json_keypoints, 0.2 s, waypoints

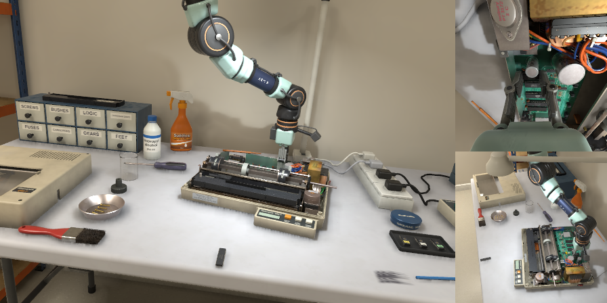R 334 210 38, 2 7 -100, -20 -98 -7, 31. Base. Camera 250 -850 423, -9 94 -32, 99 11 8
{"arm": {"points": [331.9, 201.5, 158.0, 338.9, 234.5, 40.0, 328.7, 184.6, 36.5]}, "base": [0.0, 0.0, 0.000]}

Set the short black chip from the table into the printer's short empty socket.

{"arm": {"points": [331.4, 202.2, 156.3, 337.8, 232.0, 38.1, 328.9, 188.4, 35.0]}, "base": [-0.1, -0.1, 0.000]}
